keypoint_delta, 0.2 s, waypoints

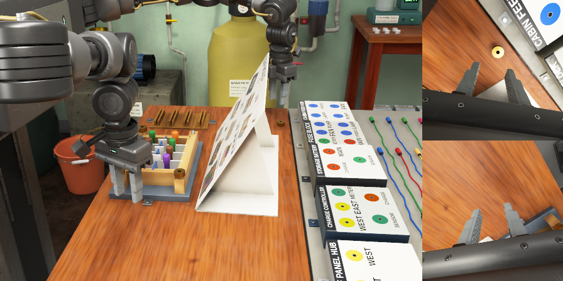R -176 502 757, 0 100 0, -83 0 56, 38. L 203 528 1325, -1 100 0, 51 0 -86, 44. Base. Camera 624, -1 45 89, 100 2 0

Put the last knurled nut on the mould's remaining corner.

R500500500 L512527497507500501498501496
